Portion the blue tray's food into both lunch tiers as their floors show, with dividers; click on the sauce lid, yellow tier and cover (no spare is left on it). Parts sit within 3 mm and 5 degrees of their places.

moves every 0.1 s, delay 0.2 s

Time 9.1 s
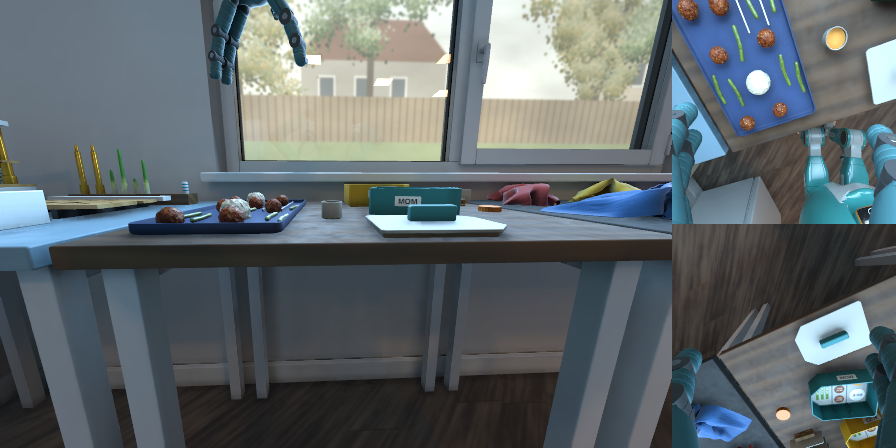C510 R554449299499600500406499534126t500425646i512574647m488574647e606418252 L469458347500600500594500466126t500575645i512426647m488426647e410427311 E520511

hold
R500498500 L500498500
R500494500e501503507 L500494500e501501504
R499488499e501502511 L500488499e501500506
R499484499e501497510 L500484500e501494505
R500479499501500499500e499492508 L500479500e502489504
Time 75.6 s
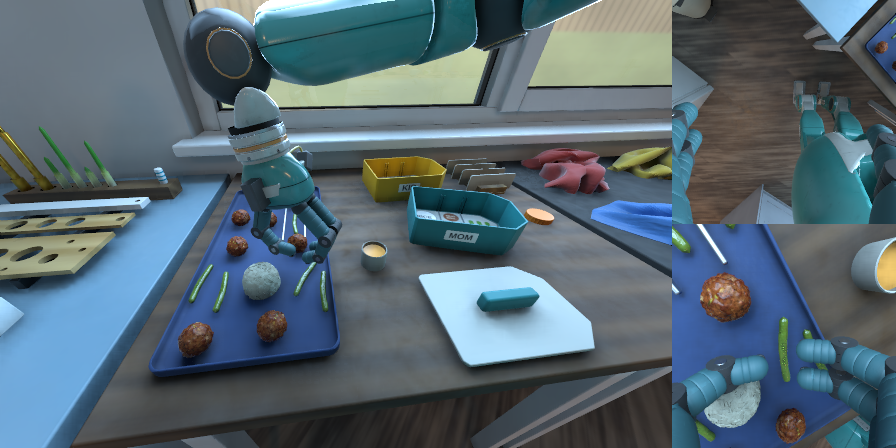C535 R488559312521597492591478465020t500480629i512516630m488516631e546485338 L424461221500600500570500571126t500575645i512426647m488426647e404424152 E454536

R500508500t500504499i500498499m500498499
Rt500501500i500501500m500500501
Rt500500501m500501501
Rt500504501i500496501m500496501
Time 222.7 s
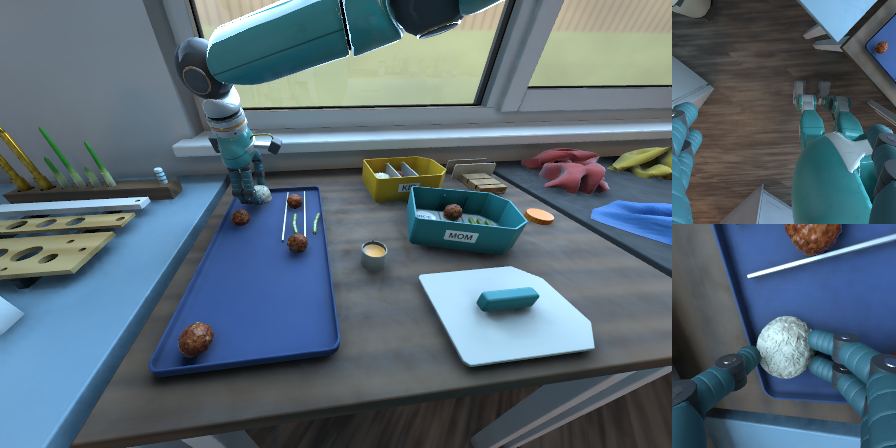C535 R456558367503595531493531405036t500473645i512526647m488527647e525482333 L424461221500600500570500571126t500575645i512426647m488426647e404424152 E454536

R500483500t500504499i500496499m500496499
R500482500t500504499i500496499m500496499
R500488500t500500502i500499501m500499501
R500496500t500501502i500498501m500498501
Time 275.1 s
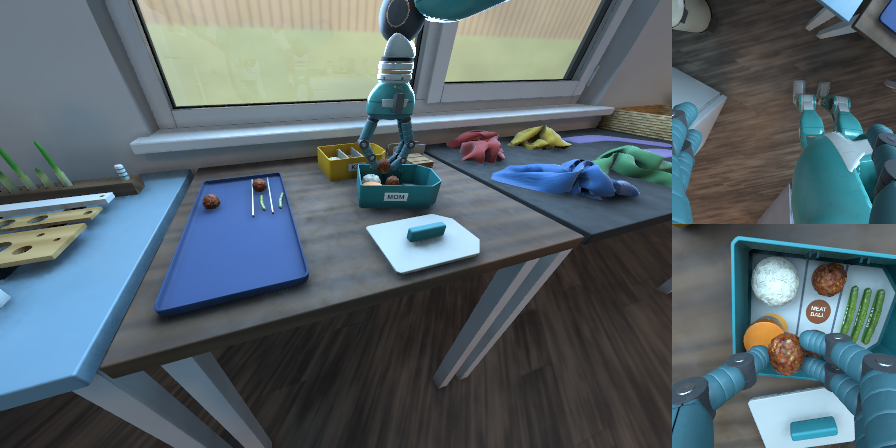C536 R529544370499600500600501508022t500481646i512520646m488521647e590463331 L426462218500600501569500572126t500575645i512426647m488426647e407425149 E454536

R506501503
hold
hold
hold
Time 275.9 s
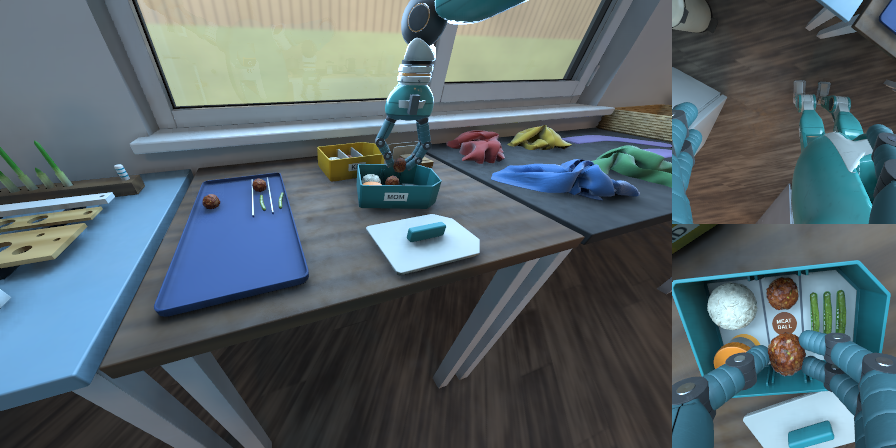C536 R537546373500600500600501492022t500481646i512520646m488521647e593462330 L426462218500600501569500572126t500575645i512426647m488426647e407425149 E454536

R500521500e495507502
R500519500501500500500
R500514501
R500511499t500503499i500498499m500498499
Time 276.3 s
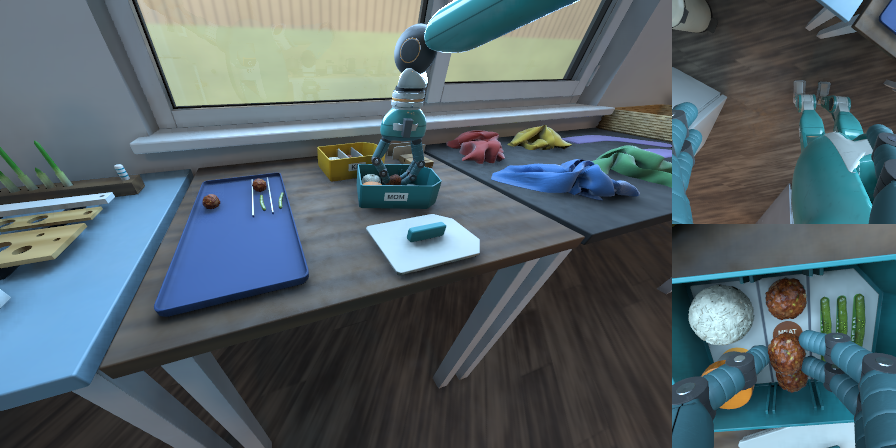C536 R536556373500600500600500492022t500481646i512520646m488521647e590467331 L426462218500600500569500572126t500575645i512426647m488426647e407425149 E454536

R500504500t500501500i500499500m500499500
Rt500499500i500501500m500501500
Rt500498500i500502500m500502500
Rt500496500i500504500m500504500
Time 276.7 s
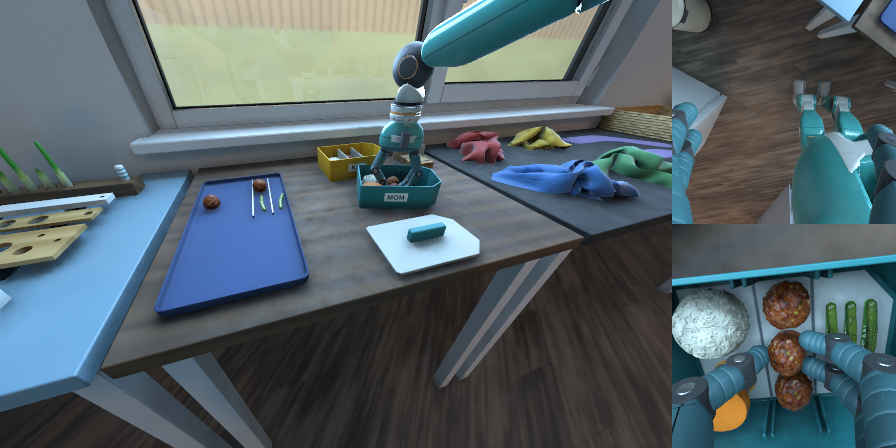C536 R536561373500600501600500492023t500481646i512520646m488521646e589469332 L426462218500600500569500572126t500575645i512426647m488426647e408425149 E454536

hold
Ri500502500m500501500
Rt500498500
hold
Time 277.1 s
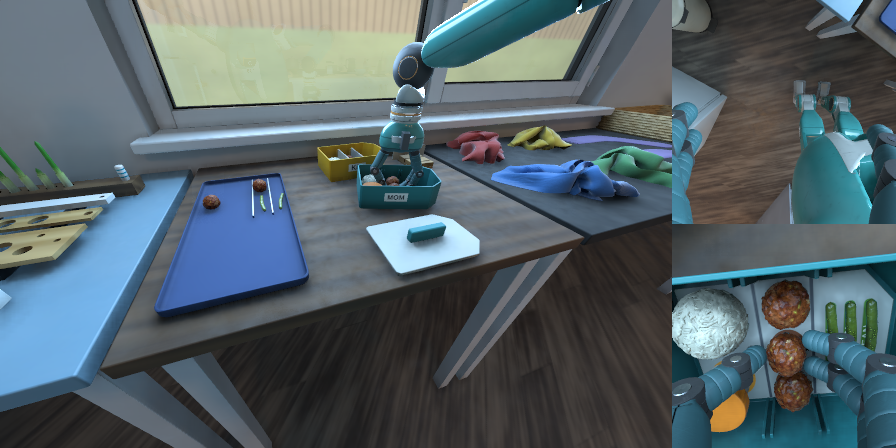C536 R536561373500600501600500492030t500477646i512523646m488524647e589469332 L426462218500600500569500572126t500575645i512426647m488426647e407425149 E454536

hold
R500494501
R500487500
R500478500
R500473500
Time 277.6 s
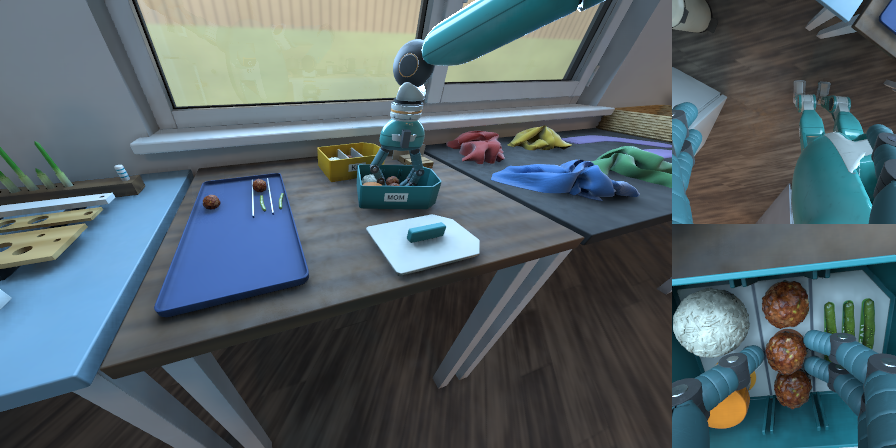C536 R536559373500600501600500492031t500475646i512523646m488524647e589469332 L426462218500600500569500572126t500575645i512426647m488426647e407425149 E454536

R500476500
R500481500
R500478500499500500500
R500471500
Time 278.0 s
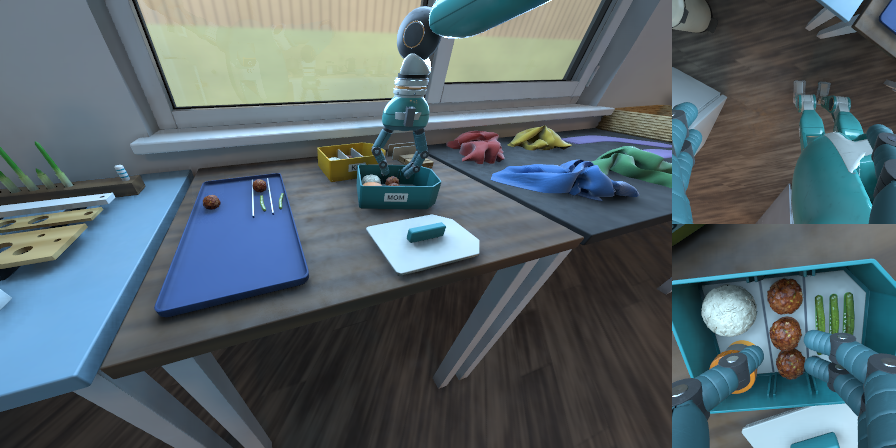C536 R536550373500600501600500492031t500475646i512523646m488524647e592464331 L426462218500600500569500572126t500575645i512426647m488426647e408425149 E454536

R500467500
R500467500
R499474500
R500483500
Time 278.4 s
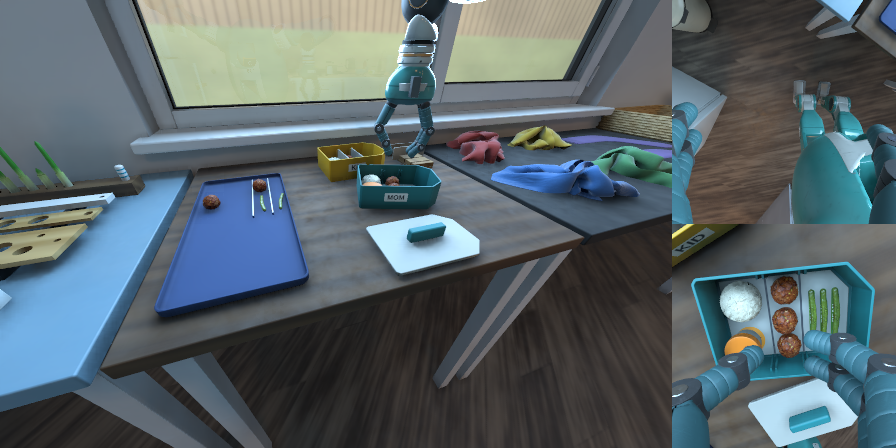C536 R536537373500600501600500492031t500475646i512523646m488524647e593459329 L426462218500600500569500572126t500575645i512426647m488426647e407425149 E454536

R500492500
hold
hold
R500500500
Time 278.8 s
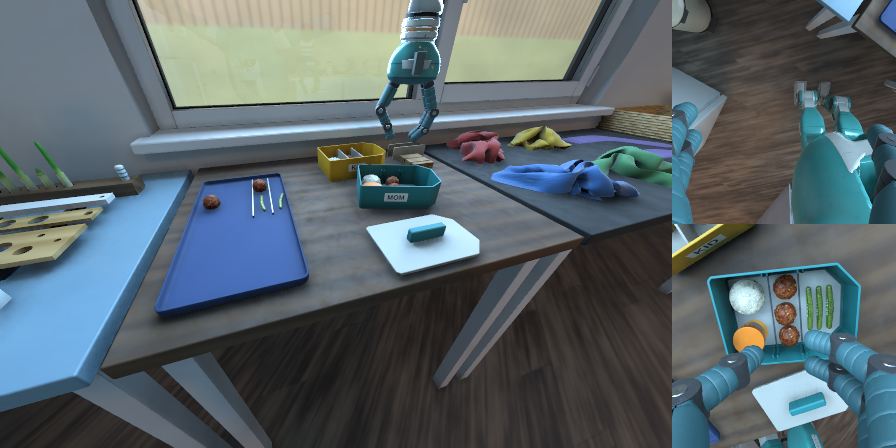C536 R536530373500600500600500492031t500475646i512523646m488524647e594456328 L426462218500600500569500572126t500575645i512426647m488426647e407425149 E454536

B500497501
B499493503
B499488506
B498483508
B498478509
B497474511
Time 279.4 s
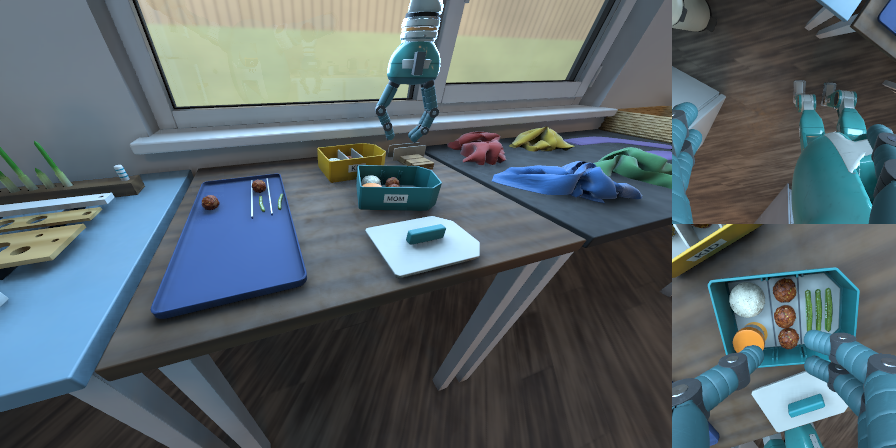C535 R536530374500600500600500492031t500475646i512523646m488524647e594456329 L425462219500600501570500572126t500575645i512426647m488426647e406425150 E454536

B497470513
B497467514
B497466515
B497464515
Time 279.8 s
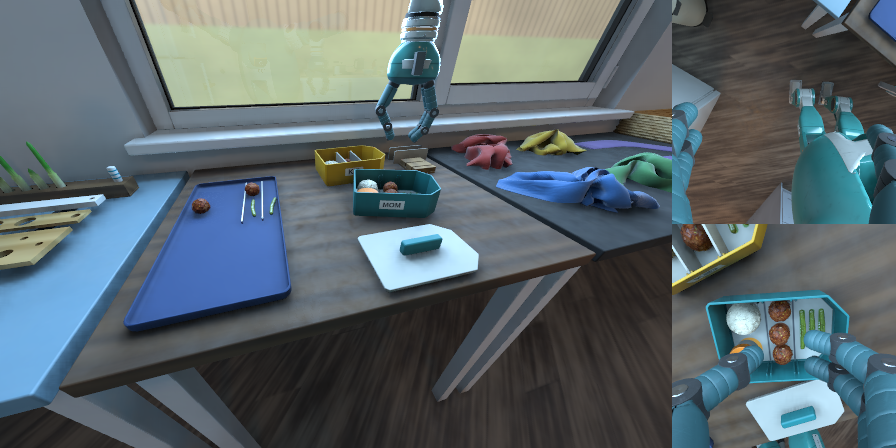C535 R537529377500600500600500492031t500475646i512523646m488524647e595455332 L426461223500600501570500571126t500575645i512426647m488426647e407424154 E454536

B497463516
B496463516
B496464516
B497466515
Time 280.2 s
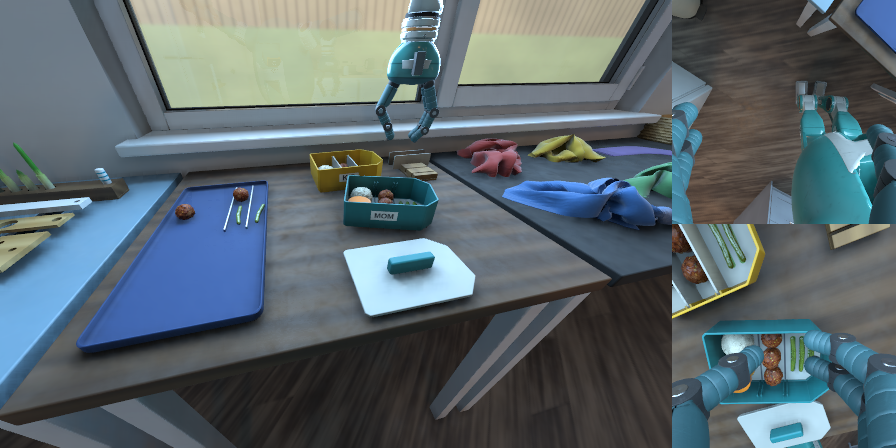C536 R534534373500600500600500492031t500475646i512523646m488524647e592460328 L423466219500600501570500571126t500575645i512426647m488426647e404429150 E454536

B497468514
B497470513
B497473512
B498477510
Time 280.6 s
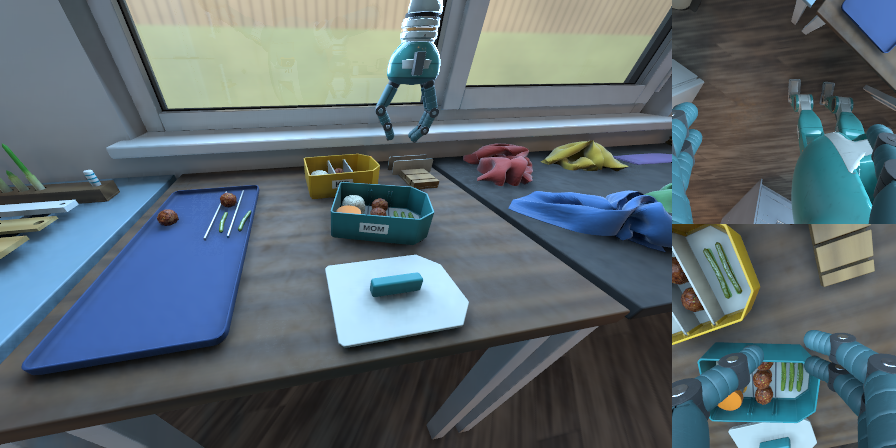C536 R536529373500600500600500492031t500475646i512523646m488524647e593455328 L425461219500600501570500571126t500575645i512426647m488426647e405424150 E454536

B498482508
B499486506
B499491504
hold
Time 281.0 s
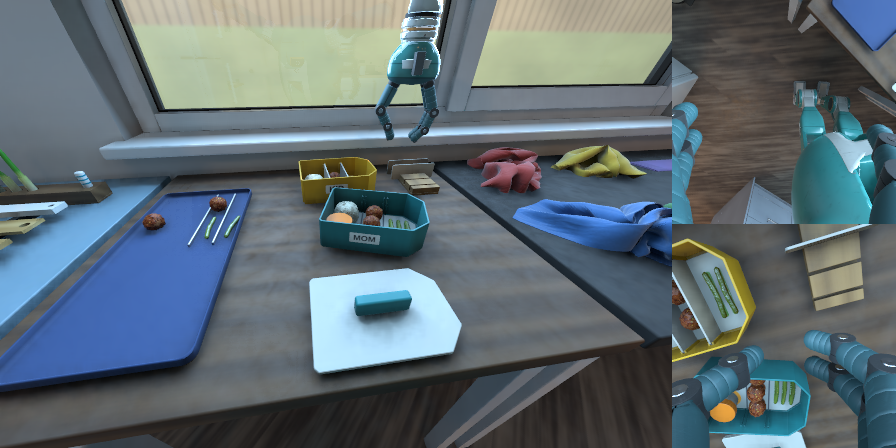C536 R537529373500600500600500491031t500475646i512523646m488524647e594455328 L425461219500600500570500571126t500575645i512426647m488426647e406424149 E454536

hold
hold
hold
hold
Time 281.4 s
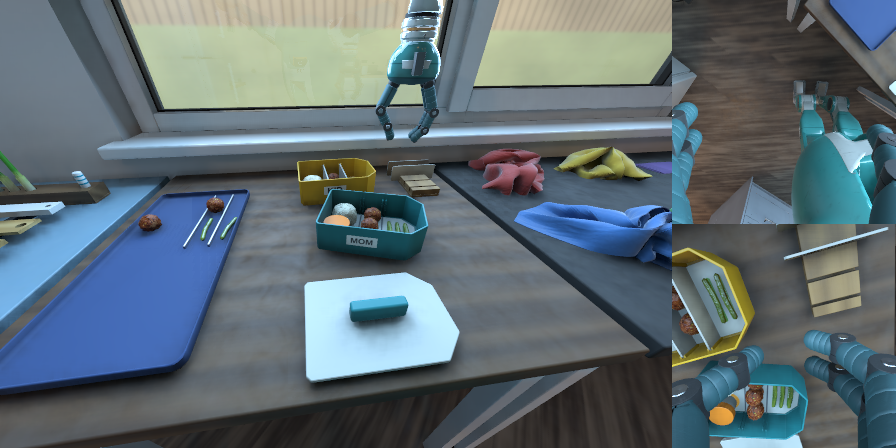C535 R534529377500600500600500492031t500475646i512523646m488524647e592454332 L424460222500600500569500572126t500575645i512426647m488426647e405423152 E454536

hold
hold
hold
R503500505500492500500t500506500i500496500m500495500
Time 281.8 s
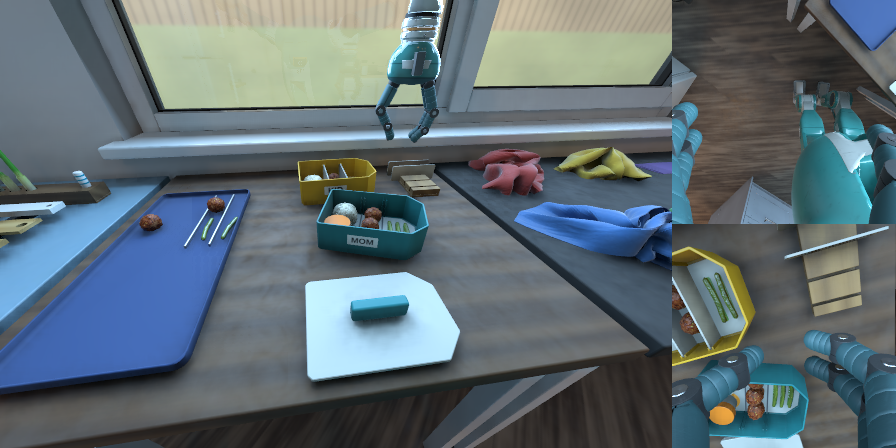C535 R534529377500600500600500492031t500475646i512523646m488524647e592454333 L424460222500600500569500572126t500575645i512426647m488426647e405423152 E454536

R506501511500482500500
R510502517500472499500i500496500m500495500
R513502521500464499500t500505500i500496500m500495500
R514502525501458499500i500496500m500496500
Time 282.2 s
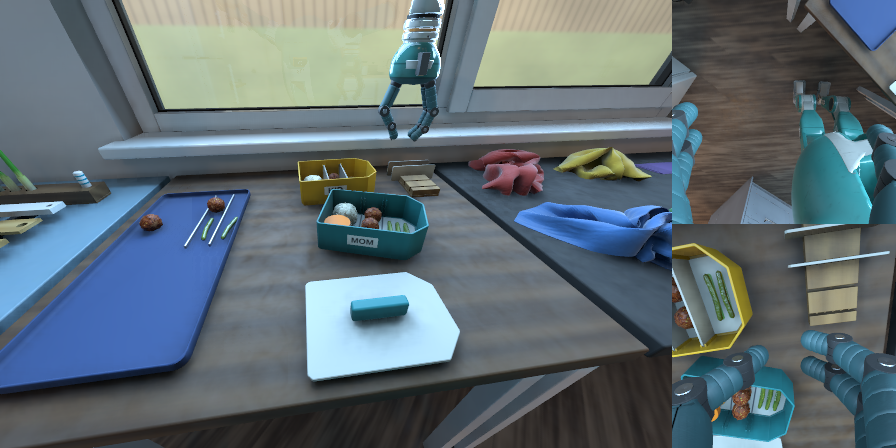C535 R536529380500600500599500510023t500480646i512520646m488520647e592455333 L424460222500600500569500572126t500575645i512426647m488426647e406423152 E454536

R515503527501454499500i500496500
R516503527501453499500t500504498i500498499m500498499
R517502527502452499500t500500499i500498500m500499500
R517502527502453499500
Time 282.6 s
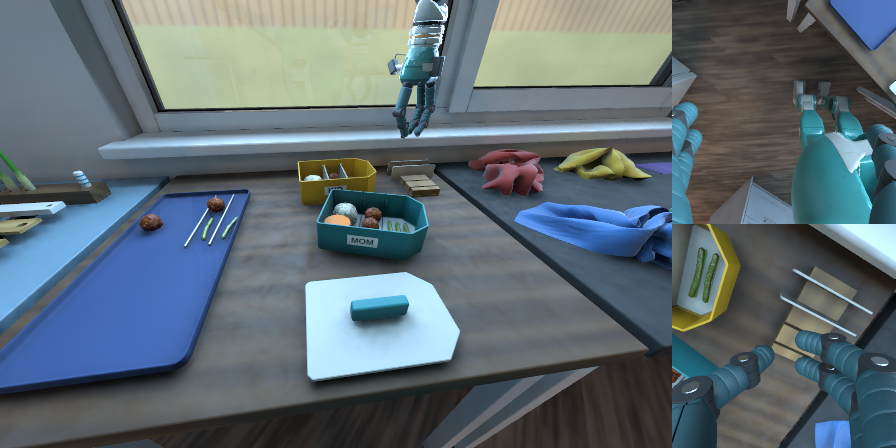C535 R542530391502600501574498568015t500484646i512516646m488516646e590458334 L424460222500600500569500572126t500575645i512426647m488426647e406423152 E454536

R516504527502453499500t500498501
R513509522502458500500e492507504
R509515516502465500500e494507503
R505518510502478500500
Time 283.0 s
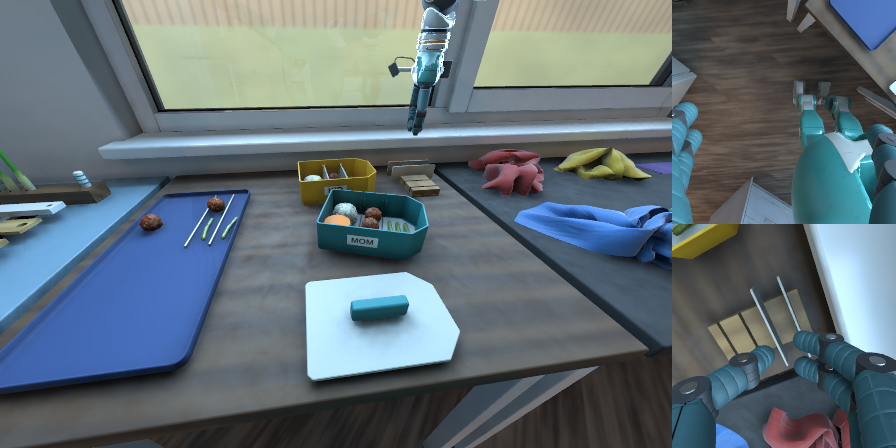C535 R549532403501600504514496599015t500484645i512515646m488515646e586462336 L424460222500600501569500572126t500575645i512426647m488426647e406423152 E454536

R502520504501491500500
R501510501501497500500
R500504499
hold
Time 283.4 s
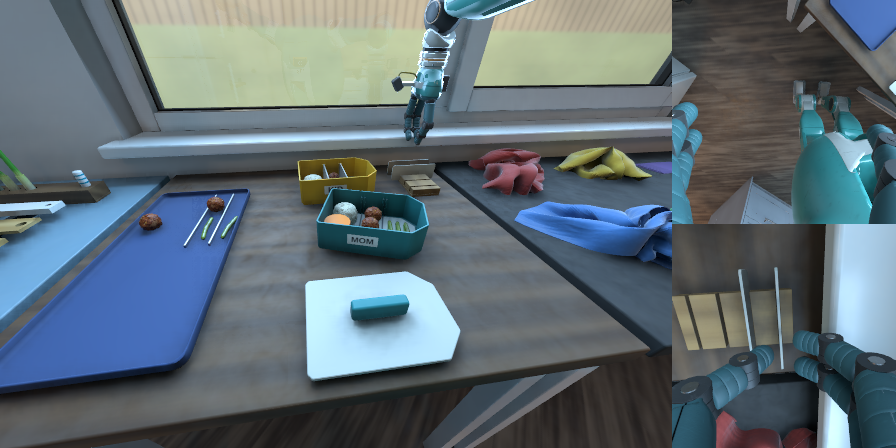C536 R551540403499600506487494599015t500483646i512515646m488515646e584466334 L424461218500600501569500572126t500575645i512426647m488426647e405424149 E454536

hold
R496512500
R492524499499501500500
R492529499
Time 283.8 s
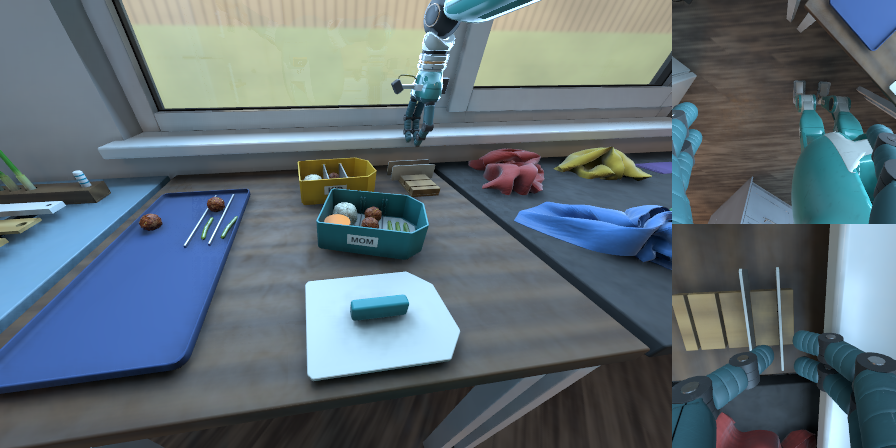C535 R551540406499600506486494599015t500483646i512515646m488515646e584465337 L424460222500600500569500572126t500575645i512426647m488426647e405423153 E454536

R495527501i500502501
R497524503i500505502m500505502
R498520504t500505500i500501502m500500502
R499515506i500498501m500498501
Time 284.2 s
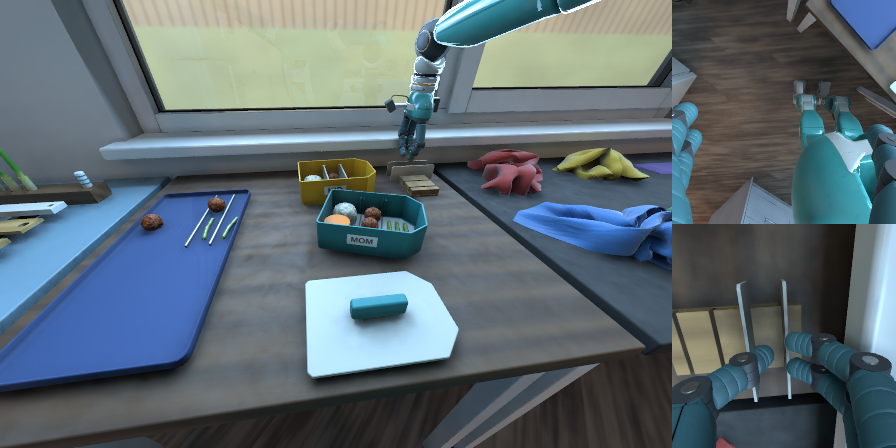C536 R551550402499600507488493599009t500483646i512509645m488509645e584471335 L425461219500600501570499572126t500575645i512426647m488426647e406424151 E454536

Rt500505500i500497501m500496501
Rt500505500i500496501m500496501
Rt500505500m500498501
R500507504t500505500i500501501m500501501
